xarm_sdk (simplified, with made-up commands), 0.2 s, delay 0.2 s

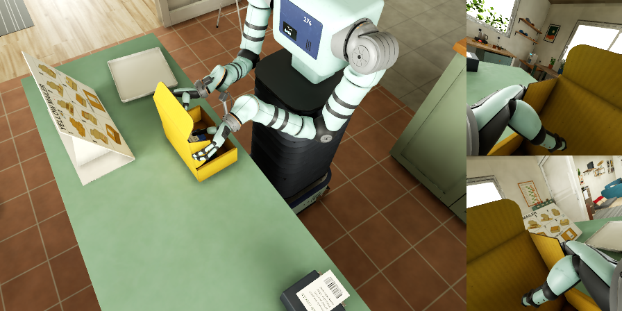R 530 -92 973, 83 44 -34, 47 -88 0, 72, tips 13 -2 104, 18 83 105, 4 82 105. L 531 70 974, 82 -47 -34, -50 -87 1, 72, tips 12 2 104, 18 -83 105, 3 -82 105. Base. Camera 763 625 1775, -31 -47 -83, -82 57 -1
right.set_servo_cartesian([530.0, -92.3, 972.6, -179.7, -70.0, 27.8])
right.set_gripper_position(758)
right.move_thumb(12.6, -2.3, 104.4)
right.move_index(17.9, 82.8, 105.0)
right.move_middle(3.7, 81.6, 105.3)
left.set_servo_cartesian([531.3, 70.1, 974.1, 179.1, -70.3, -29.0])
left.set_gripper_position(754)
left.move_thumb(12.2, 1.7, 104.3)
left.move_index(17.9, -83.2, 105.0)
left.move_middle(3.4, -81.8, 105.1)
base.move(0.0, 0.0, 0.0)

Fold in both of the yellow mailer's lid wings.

right.set_servo_cartesian([528.2, -102.6, 969.8, -178.2, -66.3, 32.8])
right.set_gripper_position(676)
right.move_thumb(12.6, -1.2, 104.4)
right.move_index(17.1, 74.6, 105.8)
right.move_middle(3.2, 74.9, 105.8)
left.set_servo_cartesian([529.5, 80.1, 970.9, 178.8, -66.5, -34.6])
left.set_gripper_position(663)
left.move_thumb(12.2, 0.7, 104.3)
left.move_index(17.3, -74.8, 106.8)
left.move_middle(3.6, -73.8, 105.6)
